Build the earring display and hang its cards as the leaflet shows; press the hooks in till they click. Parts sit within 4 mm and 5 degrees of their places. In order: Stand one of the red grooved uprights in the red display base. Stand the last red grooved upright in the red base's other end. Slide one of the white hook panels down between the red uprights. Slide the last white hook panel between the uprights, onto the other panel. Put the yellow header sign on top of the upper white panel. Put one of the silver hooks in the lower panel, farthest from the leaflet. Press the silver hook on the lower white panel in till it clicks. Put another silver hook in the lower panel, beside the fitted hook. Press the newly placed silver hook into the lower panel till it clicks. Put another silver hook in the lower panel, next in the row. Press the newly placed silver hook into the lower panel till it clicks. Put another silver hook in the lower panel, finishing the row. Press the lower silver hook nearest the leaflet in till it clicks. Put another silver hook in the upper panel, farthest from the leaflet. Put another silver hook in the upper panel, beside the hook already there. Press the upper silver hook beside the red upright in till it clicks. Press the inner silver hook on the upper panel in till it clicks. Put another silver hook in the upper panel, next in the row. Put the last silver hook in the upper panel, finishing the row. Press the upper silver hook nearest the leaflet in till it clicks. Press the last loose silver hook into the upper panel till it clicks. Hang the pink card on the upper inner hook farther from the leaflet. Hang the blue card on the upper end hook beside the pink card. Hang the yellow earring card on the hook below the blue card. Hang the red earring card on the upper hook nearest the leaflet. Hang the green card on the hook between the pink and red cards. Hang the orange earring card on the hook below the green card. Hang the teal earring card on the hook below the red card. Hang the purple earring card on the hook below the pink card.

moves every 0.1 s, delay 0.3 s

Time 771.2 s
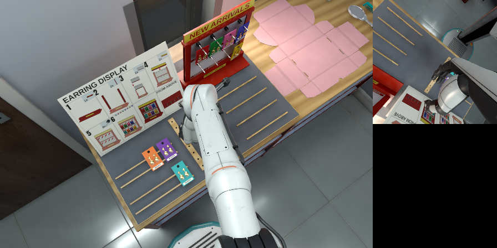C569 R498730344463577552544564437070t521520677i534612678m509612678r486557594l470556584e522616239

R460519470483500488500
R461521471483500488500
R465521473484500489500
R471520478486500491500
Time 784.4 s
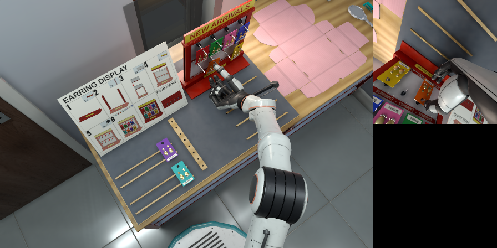C569 R532742397441500581499600500070t521520677i534612678m509612678r486557594l469555585e548640265

R491496456484499489500
R486496459484499489500
R484496461485500489500
R483497463485500489500
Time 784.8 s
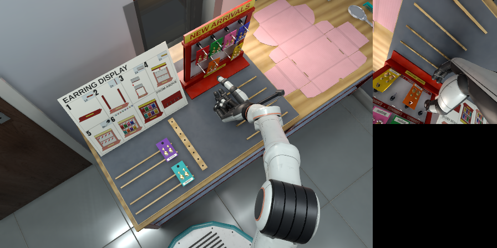C569 R533742380442520579511598483070t521520677i534612678m509612678r486557594l469555585e545628254

R481498462484500490500
R479498461483500489500
R477498458482499487500
R475498456481499487500
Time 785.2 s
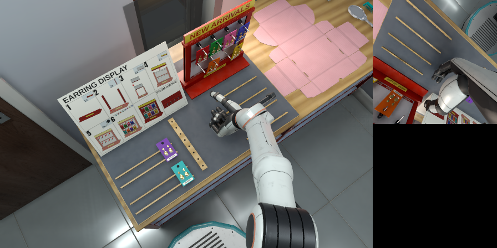C569 R527743362448546572526589462070t522520677i534612678m509612678r486557594l469555585e537619244

R473499455481500486500
R472500455480500486500
R471502455480500486500
R471502455480500486500
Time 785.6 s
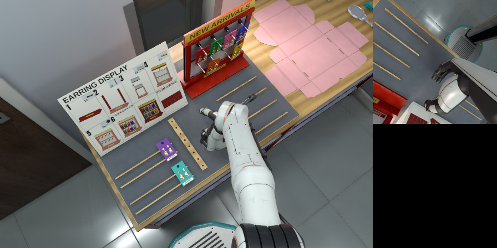C569 R518743343458572556540570441070t522520677i534612678m509612678r486557594l469555585e529615238

R470504455479500486500
R471506456480500486500
R473509461482500487500
R477510467484501489500
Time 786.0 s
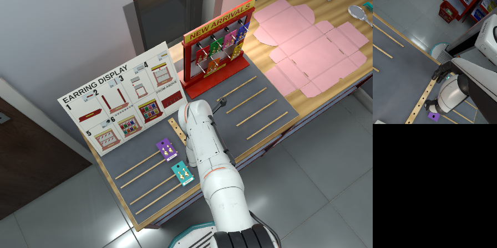C569 R507745321476592532552540425070t522520677i534612678m509612678r486557594l469555585e520617240

R482510474486501491500
R488510482490500494500
R493509489494500497500
R497505494496500498500
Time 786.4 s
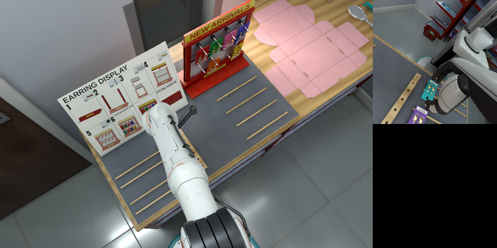C569 R497749304494600508556510418070t521520677i534612678m509612678r486557594l469555585e510624246

R498502497
hold
hold
hold
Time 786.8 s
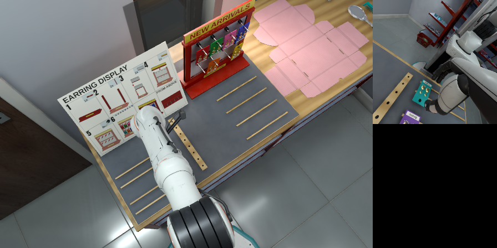C569 R495752300500600499556499417070t522520677i534612678m509612678r486557594l469555585e507628249

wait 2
R502500500
hold
R501500500
hold
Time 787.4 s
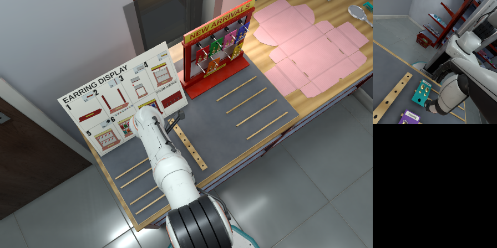C569 R495753300500600499557499418070t522520677i534612678m509612678r486557594l469555585e507628250

hold
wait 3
R501505499
R501511499
R501517499
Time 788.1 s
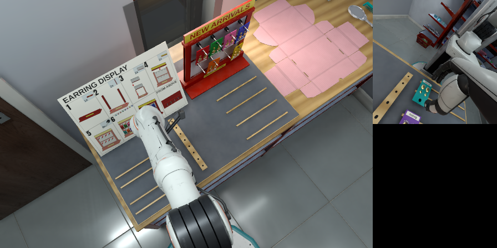C569 R495753300500600499557499418070t522520677i534612678m509612678r486557594l469555585e507628250

R500518499
R500513499
R501506499501499500500
R501502499
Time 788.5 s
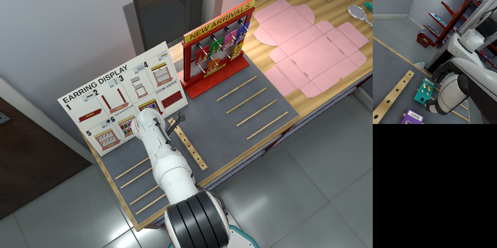C569 R495760300500600499556499417070t522520677i534612678m509612678r486557594l469555585e505631253

R501500499500500500500
Rt500501500
hold
Rt500503500i500498500
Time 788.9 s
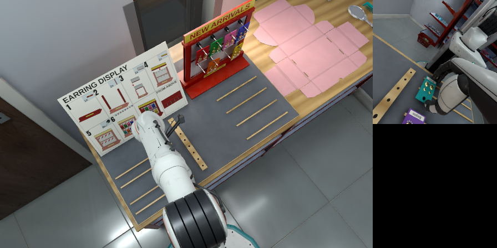C569 R495761300500600500557500418071t522520677i534612678m509612678r486557594l469555585e505631253

Rt500505500i500495500
hold
Rt500505500i500495500
Rt500499500i500495500
Ri500496500
Rt500503500i500499500m500498500l501500499
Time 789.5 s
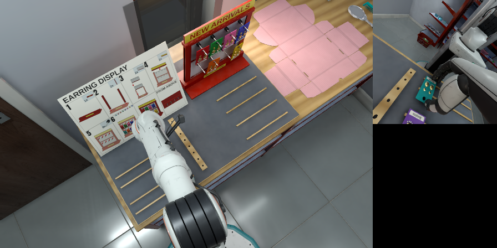C569 R495761300500600500557500418066t521523677i534608678m509613678r486557594l469555585e505631253

R500500500t501510499i500497499m500495499r500501497l501501497
Rt501516498i499494499m500493498r500500496l501501496
Rt501516498r500500496
Rt501515498r500500496l501501496
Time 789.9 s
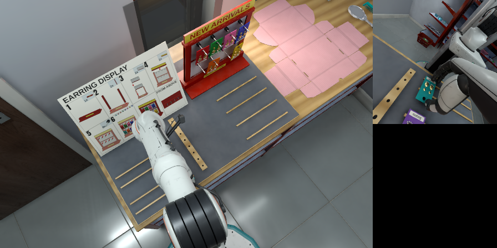C569 R495761300500600500557500418064t521524677i534607678m509611678r486557593l470555584e505631253

Rr500500496
Rr500501496l501501497
Rr500501496l500501497
hold
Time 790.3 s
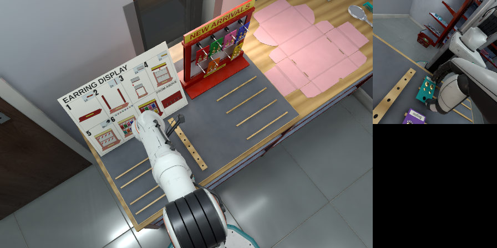C569 R495761300500600500557499418064t521524677i534607678m509612678r486557587l470557579e505631253

Rr499501496l500501497
R501498499
R501495499r499501497l500501497
R502487502503500502500
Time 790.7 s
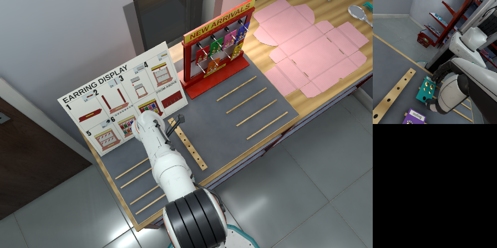C569 R495761300500600500557499418064t521524677i534607678m509612678r486558583l470558575e505631253

R505479507506500504500r500502498l500501498
R510474517511500507500
R514475526516500510500
R518479534518500513500
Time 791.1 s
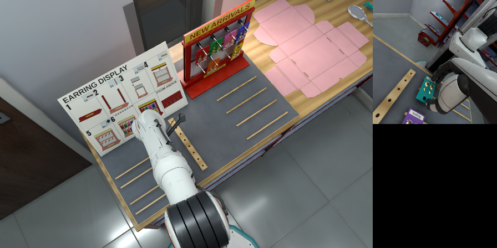C569 R495756302497600504557505418064t520524677i534607678m509612678r486559580l469559573e508627250

R520484540520500514500
R522489544521500514500
R521492545522500514500
R521495545521500514500
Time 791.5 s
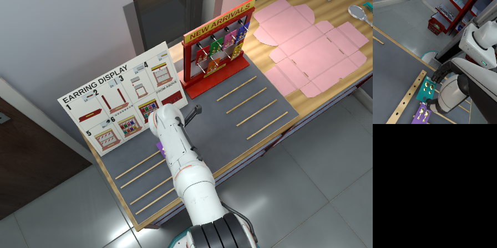C569 R501747318480593530553536423064t520524677i534607678m509612678r486560580l469560572e518618240

R520496544521500514500
R520497544521500514500
R519497542520500513500
R517499538518500511500
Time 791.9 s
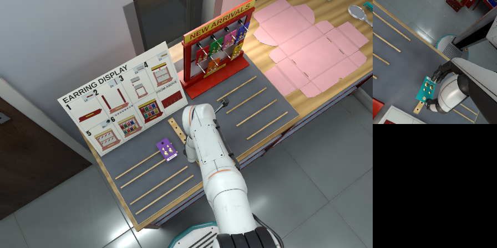C569 R509744340461573556542568440064t520524677i534607678m509612678r486560580l469560572e527615237

R514500533516500510500
R512500529515501509500
R511500528513501509500
R509501526512500508500
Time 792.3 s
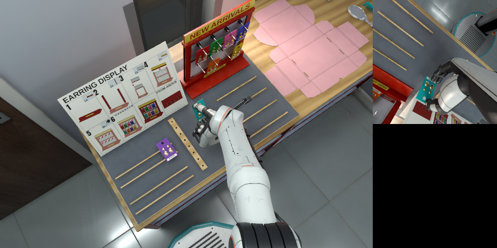C569 R515742358450548572528587460064t520524677i534607678m509612678r486560580l469560572e533617241

R508501526512500507500
R507501525512500507500
R506501525512500508500
R504501525511500508500
